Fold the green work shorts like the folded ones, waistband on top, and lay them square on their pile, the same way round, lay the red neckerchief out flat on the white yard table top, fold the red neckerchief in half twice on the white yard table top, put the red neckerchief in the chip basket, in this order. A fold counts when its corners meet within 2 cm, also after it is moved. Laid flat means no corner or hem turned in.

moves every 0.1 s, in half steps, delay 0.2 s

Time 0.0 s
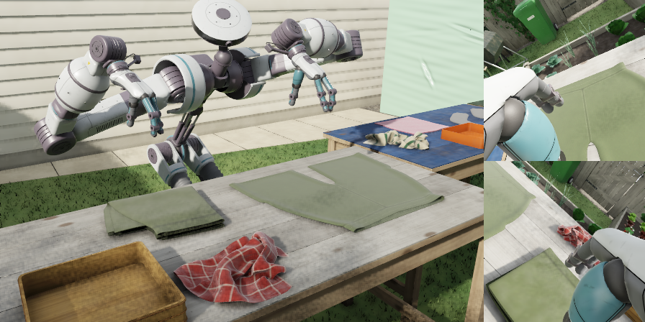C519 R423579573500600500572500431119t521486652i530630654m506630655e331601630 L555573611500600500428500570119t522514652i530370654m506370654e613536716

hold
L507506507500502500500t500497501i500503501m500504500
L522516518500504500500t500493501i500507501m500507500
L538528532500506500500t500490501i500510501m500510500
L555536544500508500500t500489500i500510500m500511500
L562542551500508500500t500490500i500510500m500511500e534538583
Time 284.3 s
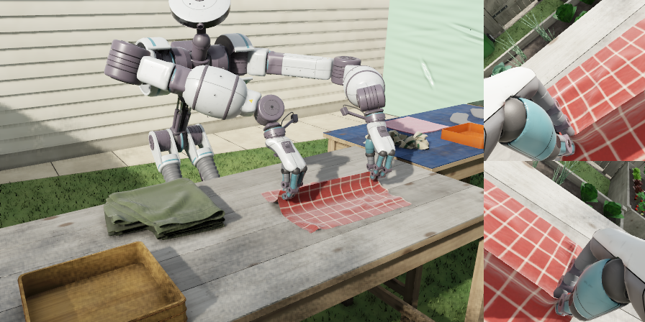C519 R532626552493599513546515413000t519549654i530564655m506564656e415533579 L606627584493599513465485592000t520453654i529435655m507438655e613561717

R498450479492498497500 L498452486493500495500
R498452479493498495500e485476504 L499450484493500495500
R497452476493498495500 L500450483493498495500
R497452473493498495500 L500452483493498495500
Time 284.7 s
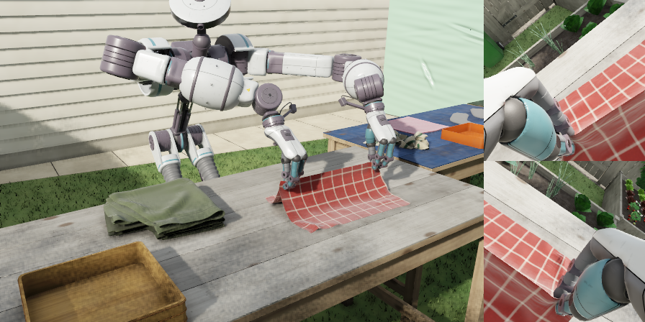C519 R532617548495600508548510413000t519549654i530564655m506564656e411529580 L606617582496600508464491593000t520453654i529435655m507438655e614558717

R498454472492498497500 L498456482493498495500e499480492
R498454469492498497500 L499456477493498495500e497482493
R499456467492498497500 L500456476492498497500e496482488
R498456464493498495500 L500458476492498497500
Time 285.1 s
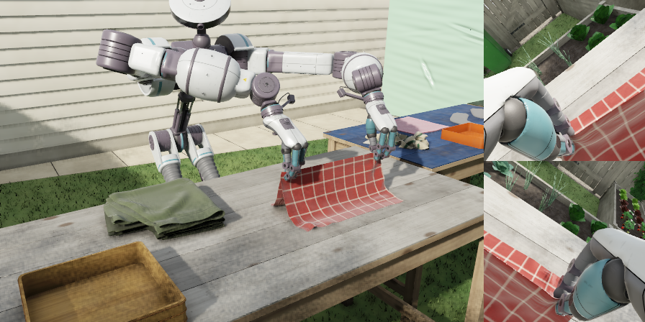C519 R533608543498600504549504413000t519549654i530564655m506564656e409525580 L606608578499600504462496592000t520453654i529435655m507438655e613555716

R498462464493496495500 L499460474493496495500
R499462463492496497500 L498462472493496495500
R499464460492498497500e495486504 L498464469495498497500
R500466458492498497500 L500468468493498495500
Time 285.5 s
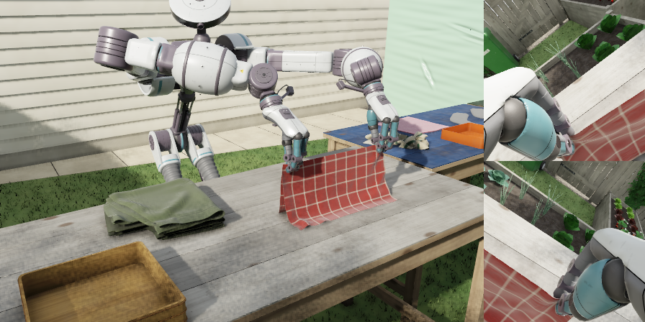C519 R533600536501600499551499414000t519549654i530564655m506564656e407523581 L605600573501600499460501592000t520453655i529435655m507438655e612552713

R500470456492496497500 L500470466493496495500
R501476454493496495500 L501476464493496495500
R500482448493496495500 L501482461493496495500
R501486447492498497500 L500486458493498495500e488492469
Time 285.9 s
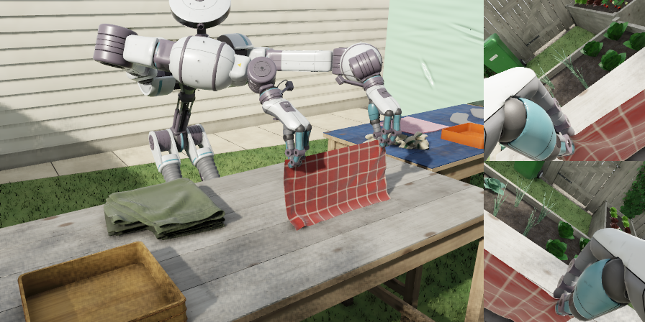C519 R533593528502600495553494415000t519549654i530564655m506564656e407521581 L605594566503600495458506591000t520453655i529435655m507438655e611550708

R504488446492498497500 L503488458493498495500e488492469
R505490452494496498500e510504500 L505490459494498498500e486494471
R504494456495496497500e510500500 L505496465494496498500
R505492462495498497500e507500500 L505494469
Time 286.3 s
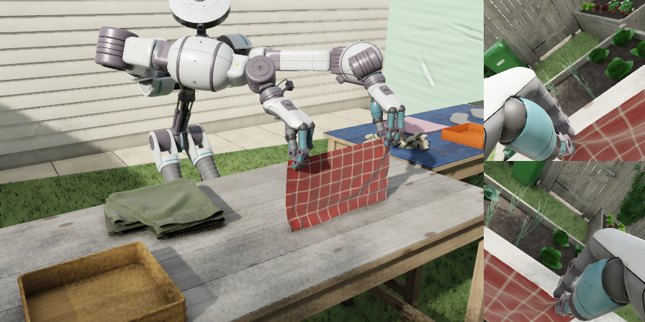C519 R534591518505599491554490416000t519549654i530564655m506564656e408523581 L605591557506599491457510590000t520453655i529435655m507438655e608549702

R501498471 L502500480497498498500
R499500480496500499500 L504500488
L502500494
hold
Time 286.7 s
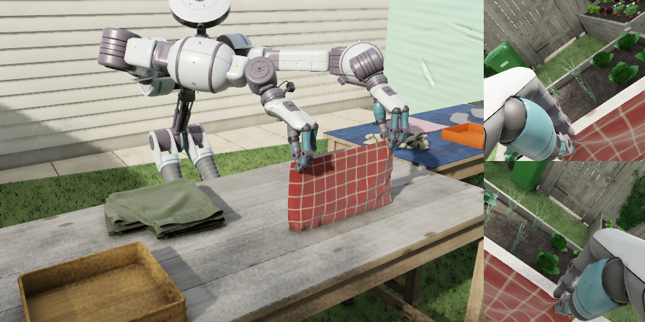C519 R535590511506599489555488417000t519549654i530564655m506564656e410524581 L605590552506599489455513589000t520453655i529435655m507438655e606548697

hold
hold
hold
hold
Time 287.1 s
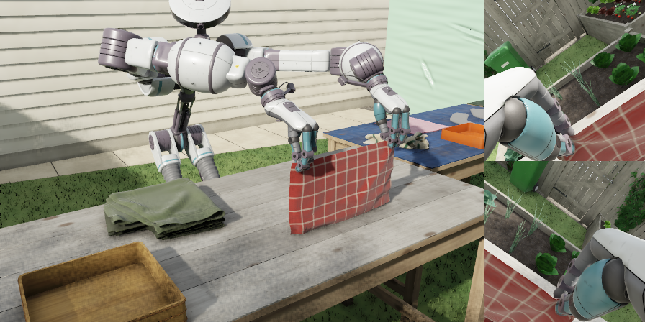C519 R535590511507599488555486418000t519549654i530564655m506564656e410524581 L605590551507599489455513588000t520453655i529435655m507438655e606549696

hold
hold
hold
hold
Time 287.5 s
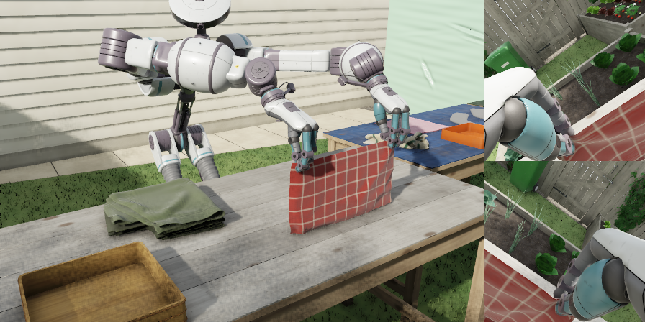C519 R535590511507599488555486418000t519549654i530564655m506564656e410524581 L605590551507599488455513588000t520453655i529435655m507438655e606549696

hold
hold
hold
hold
hold
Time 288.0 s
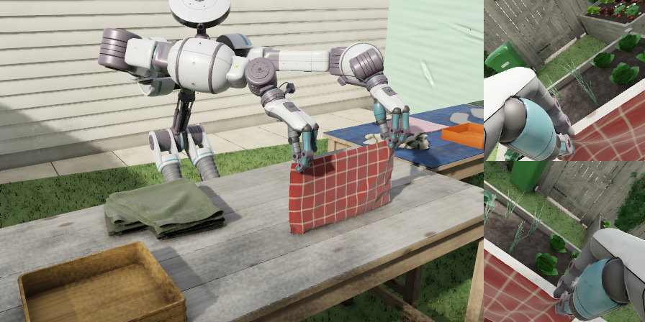C519 R535590511507599488555486418000t519549654i530564655m506564656e410524581 L605590551507599488455513588000t520453655i529435655m507438655e606549696

hold
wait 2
R495498504 L504500505498502499500
R493498510 L504498508
R490496517500502500500 L505498513498504499500
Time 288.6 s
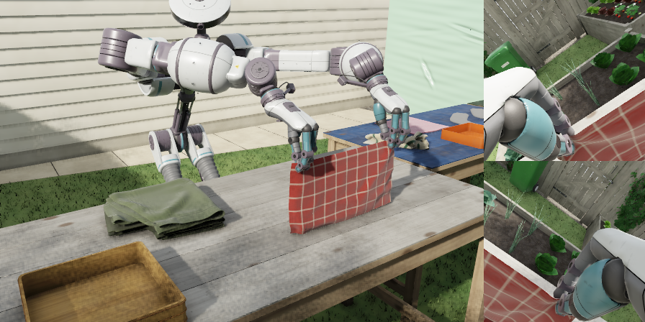C519 R535590511507599488555486418000t519549654i530564655m506564656e410524581 L605590551507599488455513588000t520453655i529435655m507438655e606549696

R490496525500506500500 L503496517500506500500
R489496536500508500500 L504496522501508498500
R488496545500508500500e482482504 L505496528500508500500
R486496554500510500500e484478506 L504496532500510500500
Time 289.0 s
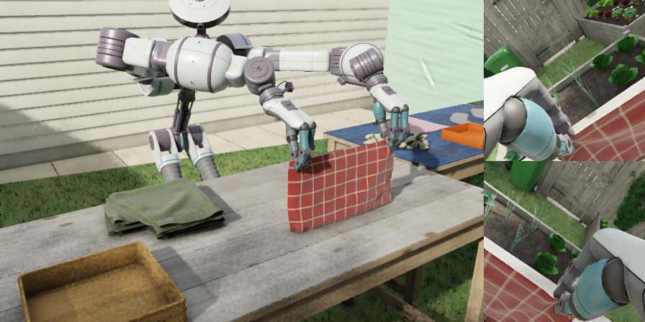C519 R534590514507599488553486417000t519549654i530564655m506564656e408523581 L606590553507599487458514590000t520453655i529435655m507438655e607549699

R485494563502512501500e483474507 L505496538502510501500
R485494570500512503500 L504494540502512501500
R483492576500514503500 L504494542502514501500
R481496582502514501500 L502498546502516501500
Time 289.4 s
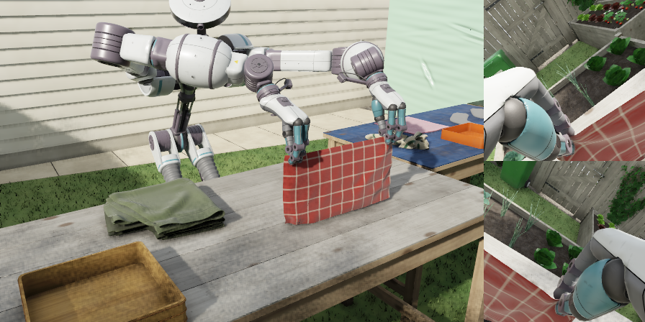C519 R532589525506599488548486413000t519549655i530564655m506564656e404520582 L606589559506599487464514592000t520453655i529435655m507438655e609549705

R482496588502516501500e493478507 L502496548502516501500
R482498591502516501500e499472509 L501498550500516500500
R483496593500516503500e506472509 L500498552500518500500
R485498594500516503500e510478507 L502500553503518500500
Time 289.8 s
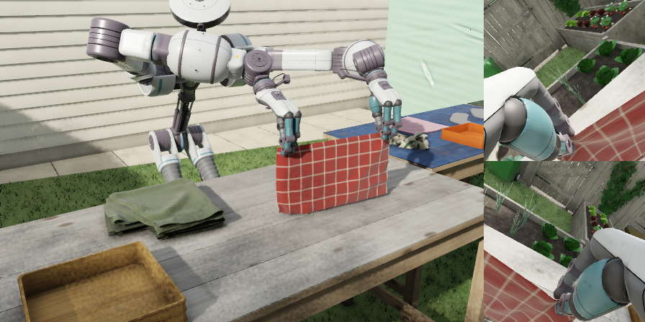C519 R529588541505599488539487409000t519549655i530564655m506564656e402516583 L606589567505599488473513595000t520453655i529435655m507438655e613550714

R486500596503518502500i499479491e517478507 L499500550503518500500
R486502593503518502500e520478507 L498502548502516501500
R485504590503516502500e524480507 L498504548502516501500
R488502587502514501500e527482507 L496502547502516501500
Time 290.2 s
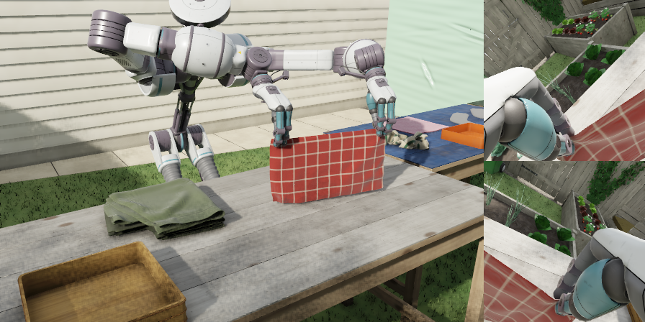C519 R526588560503599488528487405000t519549655i530564655m506564656e403512584 L605588577504599488484513598000t520453655i529435655m507438655e615550723

R490502584502514501500e533486506 L498504545502516501500
R490502576500514503500e533484506 L497504539502514501500
R493506569500512503500e535488505 L498506538502512501500
R493506561502512501500e533490506 L497504532502512501500
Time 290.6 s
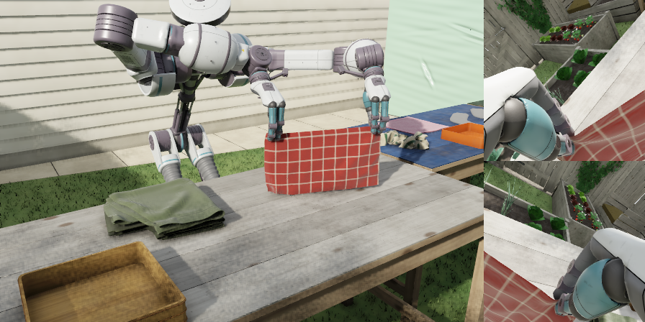C519 R523588577502599488518488402000t519549655i530564655m506563656e408508585 L604589586502599488495512599000t520453655i529435655m507438655e617551732

R495504553502510501500e528492505 L498504528502510501500
R496504544502508501500e524492505 L497502522502508501500
R496502534502506501500 L499502519501506498500
R498502523 L498500513500506500500
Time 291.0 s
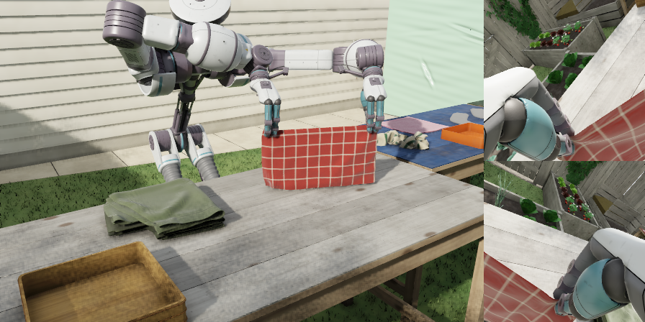C519 R522589590501599489510489401000t519549655i530564655m506563656e414506586 L604590592501599489502511599000t520453655i529435655m507438655e618552738

R497502515502502501500 L499502509
R498502506
hold
hold
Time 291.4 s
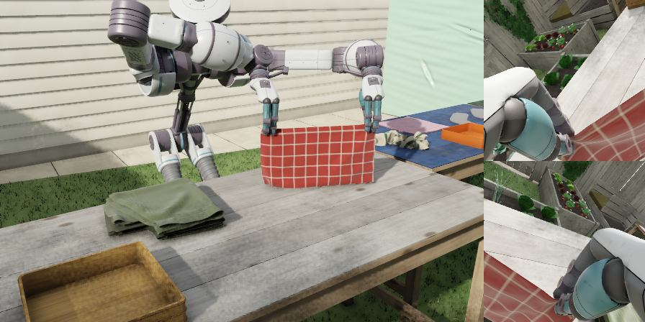C519 R522590595500599489507489401000t519549655i530564655m506563656e417506587 L603590595501599489506511599000t520453655i529435655m507438655e618552741

hold
hold
hold
hold
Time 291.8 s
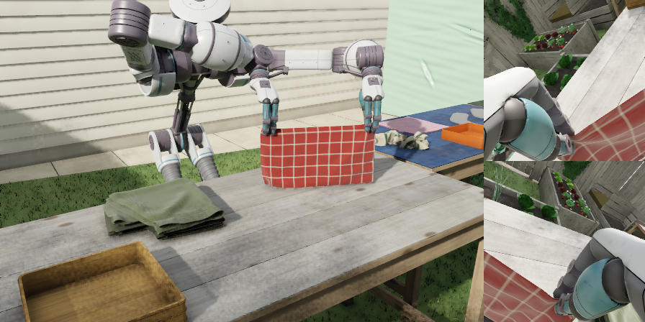C519 R521590596500599490507490401000t519549655i530564655m506563656e417506587 L603590595500599489506511599000t520453655i529435655m507438655e618552741

hold
hold
hold
hold
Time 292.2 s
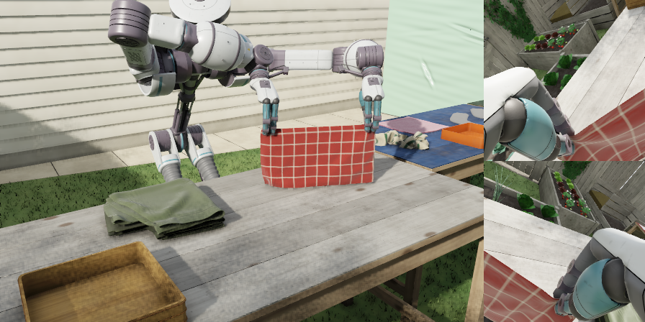C519 R521590596500599490507490401000t519549655i530564655m506563656e417506587 L603590595500599489506511599000t520453655i529435655m507438655e618552741

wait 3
R502500497 L501498496
R504500491 L501498488502500501500
R504500481 L501498478
R501500471 L499500470e497492473
R498500464 L500500466
R499502460 L499500463
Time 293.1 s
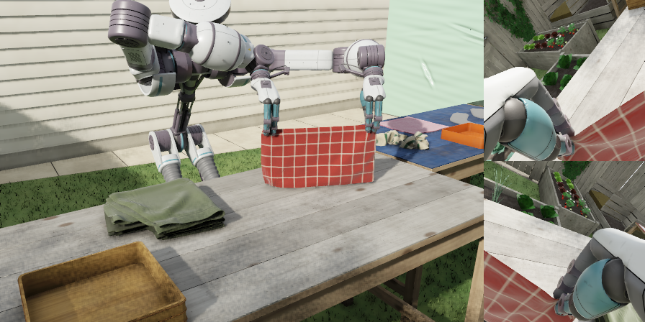C519 R522590593500599490507490401000t519549655i530564655m506563656e417506587 L603590593500599490506510599000t520453654i529435655m507438655e618552738

R499506460 L499506460
R501508461 L502508460
R501510464e491504499 L501512464
R499512470 L499512470
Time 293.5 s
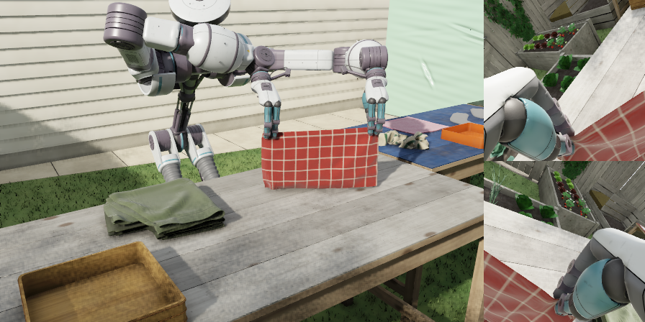C519 R522591586500599490507490401000t519549655i530564655m506563656e414508586 L603591585500599490506510599000t520453654i529435655m507438655e617552731

R498510479 L499512480
R499506487 L500506486
hold
hold
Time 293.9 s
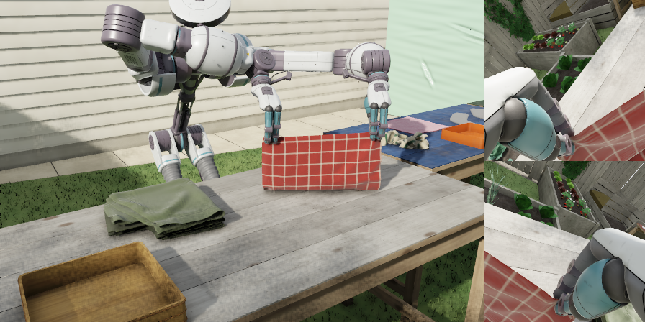C519 R522593580500599490507490401000t519549655i530564655m506563656e412509585 L603593580500599490506510599000t520453654i529435655m507438655e616553725

R500500500
hold
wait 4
R499502494502502501500 L500502497503500500500
R500502490504502501500 L499504492506500499500
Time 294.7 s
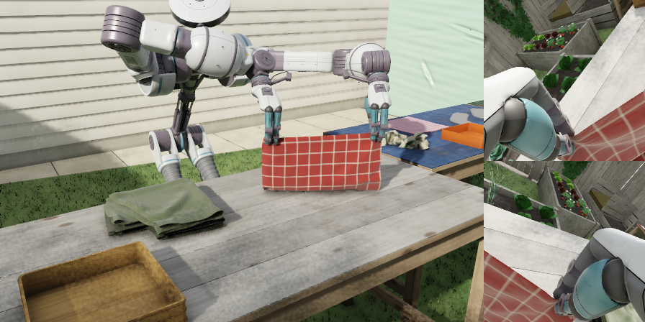C519 R522593579500599490507490401000t519549655i530564655m506563656e412509585 L603593579500599490506510599000t520453654i529435655m507438655e615553724

R500504483509502501500 L498506482508502499500
R498504479512500501500 L499508477513500499500
R499504474513500499500 L499508474514500500500
R499502474514500498500 L500508476513500499500e487486456
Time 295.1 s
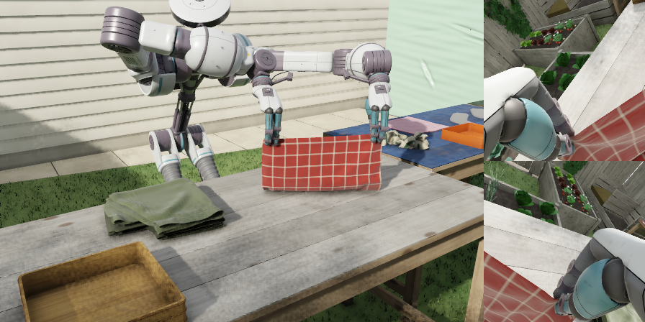C519 R522593578499600494506494400000t519549655i530564655m506563656e412510585 L603594577500600494506506600000t520453654i529435655m507438655e615553721

R499500480511500498500 L499506480510500500500
R499500487507500500500 L501502488508500499500
L501502496
hold
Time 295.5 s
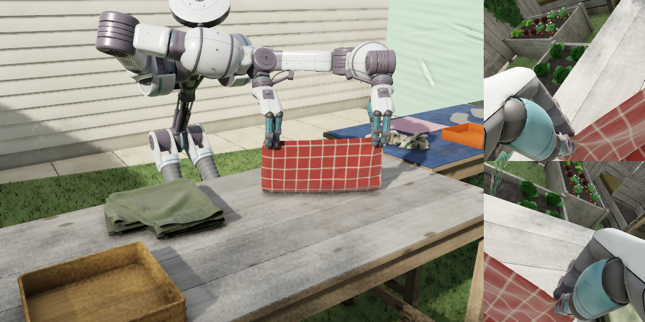C519 R522594573500600502506502400000t519549655i530564655m506563656e409513584 L602596573500600503506497600000t520453654i529435655m507438655e612551712

hold
hold
hold
hold
hold
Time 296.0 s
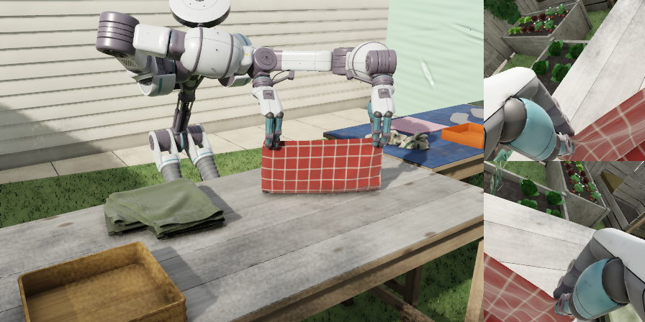C519 R522594573500600503506503400000t519549655i530564655m506563656e408513584 L603596573501600504506496600000t520453654i529435655m507438655e612550710

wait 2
R499500504503500500500 L500500503499500502500
R500500510503498500500 L501500508
R499502519 L502502518
R499502526e505492503 L500504527
R498504533 L501506533
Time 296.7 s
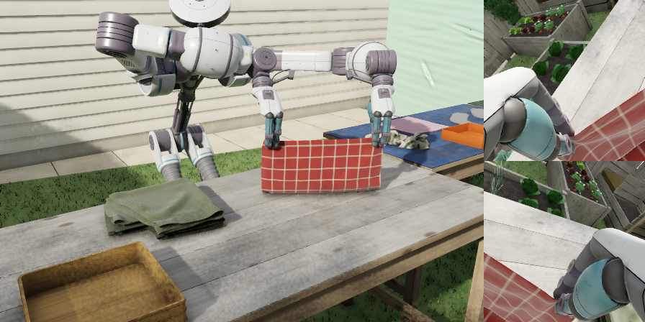C519 R522594574500600504506504400000t519549655i530564655m506563656e408513583 L603596573500600503506497600000t520453654i529435655m507438655e612551711

R501504537 L502506536
R500504534 L500504534
R501504530 L500506532
R501504523 L499504522
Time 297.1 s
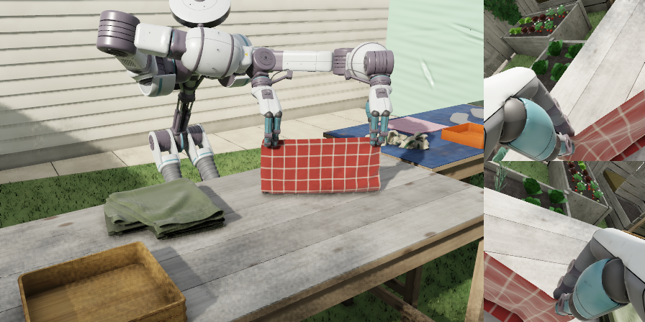C519 R522595580500600504507504400000t519549655i530564655m506563656e409512584 L603596579500600503506497600000t520453654i529435655m507438655e614552717

R500502514 L501502516
hold
R499500502
hold
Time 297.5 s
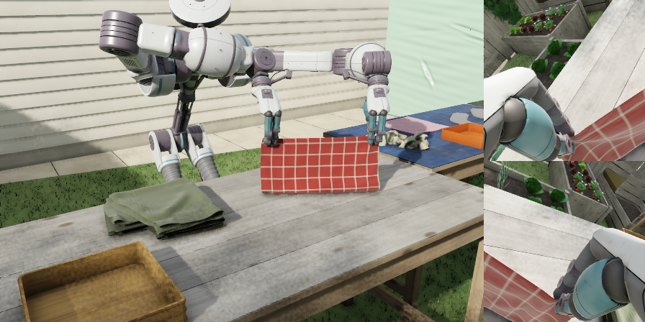C519 R522595585500600504507504400000t519549655i530564655m506563656e411512584 L603597584500600503506497600000t520453654i529435655m507438655e615552722

hold
hold
hold
hold
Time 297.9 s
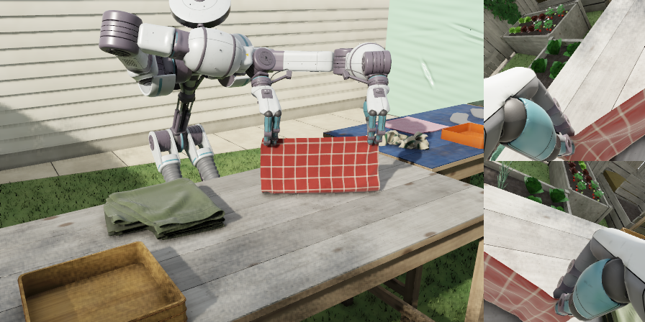C519 R522595585500600504507504400000t519549655i530564655m506563656e411512584 L603597584500600503506497600000t520453654i529435655m507438655e615552722

hold
hold
hold
hold
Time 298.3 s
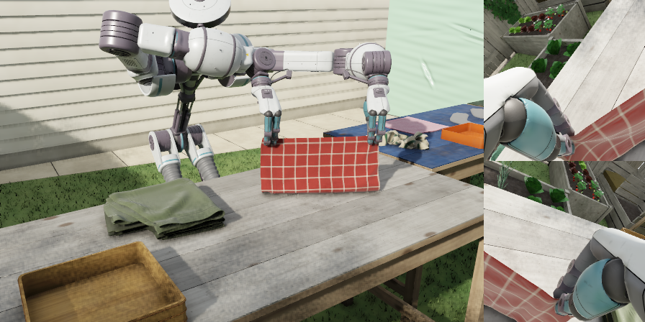C519 R522595585500600504507504400000t519549655i530564655m506563656e411512584 L603597584500600503506497600000t520453654i529435655m507438655e615552722

hold
hold
hold
hold
hold
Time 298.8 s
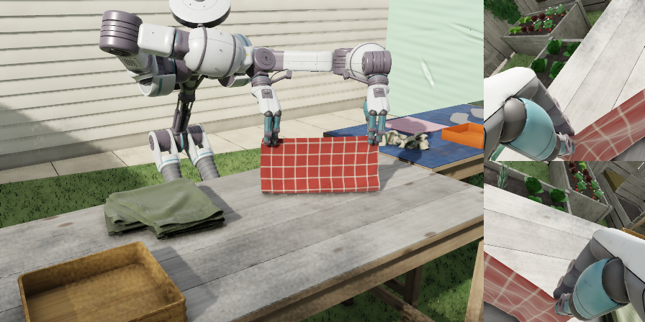C519 R522595585500600504507504400000t519549655i530564655m506563656e411512584 L603597584500600503506497600000t520453654i529435655m507438655e615552722

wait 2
R501504498 L500504500
R502510497 L500508497e500496497
R500518493 L500516493
R500520490e500506497 L501518488
R498524482e500508497 L500524483
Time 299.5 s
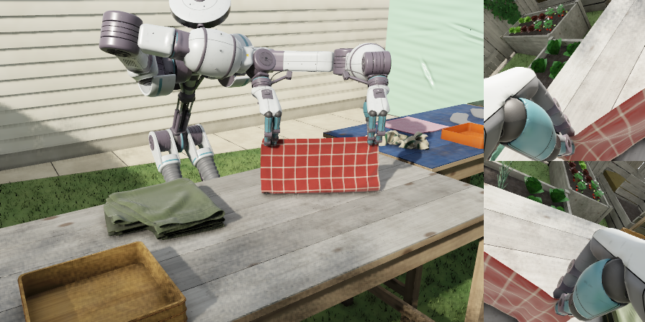C519 R522596585500600504507504400000t519549655i530564655m506563656e411513584 L603598584500600503506497600000t520453654i529435655m507438655e615552722

R499522477 L499522477
R499524470 L499524470
R500522466 L502522467
R500522466 L500522466
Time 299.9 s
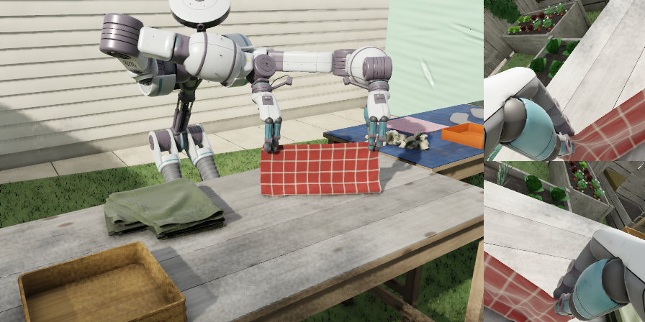C519 R522601582500600504507504400000t519549655i530564655m506563656e411515583 L603602581500600503506497600000t520453654i529435655m507438655e614553719

R500520468 L500520468
R500514473 L501516471
R499512477 L500510476
R499508484e496500499 L500506483
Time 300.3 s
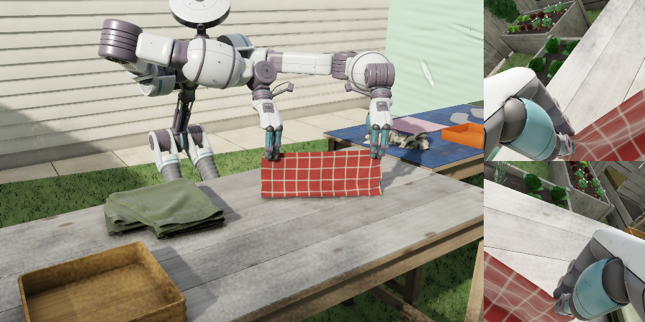C519 R522605575500600504507504400000t519549655i530564655m506563656e410518582 L603607574500600504506496600000t520453654i529435655m507438655e612555713

R500506490 L500504490
hold
hold
L500500500
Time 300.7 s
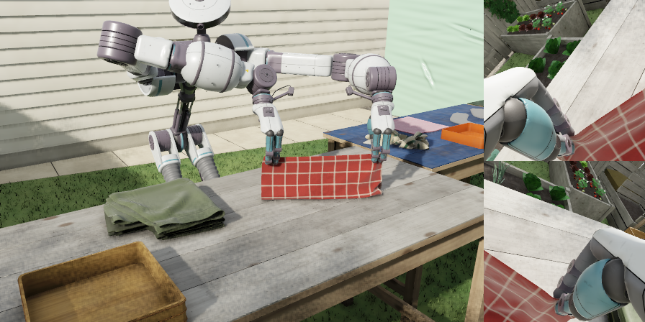C519 R522607571500600504507504400000t519549655i530564655m506563656e410519582 L603608571500600504506496600000t520453654i529435655m507438655e611556709

hold
hold
hold
hold
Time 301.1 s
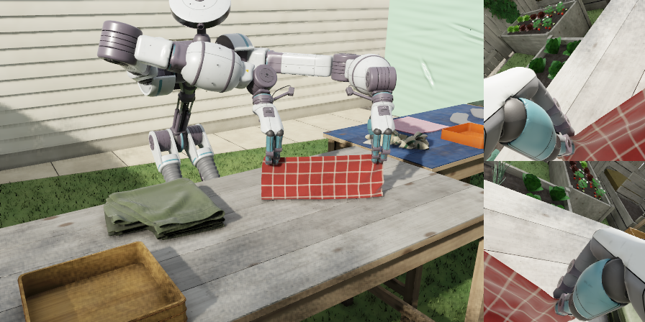C519 R522607571500600504507504400000t519549655i530564655m506563656e410519582 L603608571500600503506497600000t520453654i529435655m507438655e611556709

hold
hold
R499504494498502499500 L501504496
R498508489 L500510490
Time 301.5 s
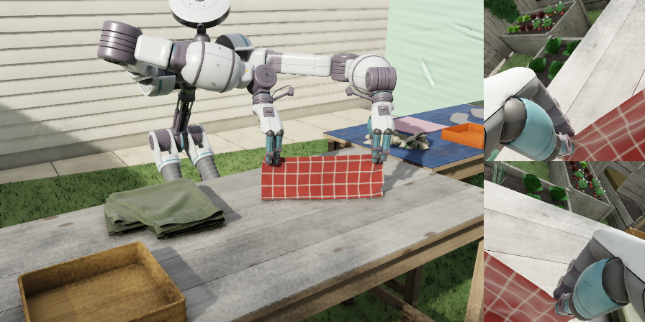C519 R522607571500600504507504400000t519549655i530564655m506563656e410519582 L603608571500600503506497600000t520453654i529435655m507438655e611556709

R498516482 L501518481
R499524474 L501522474
R499534467 L500530466
R498538462 L501536461e484510464
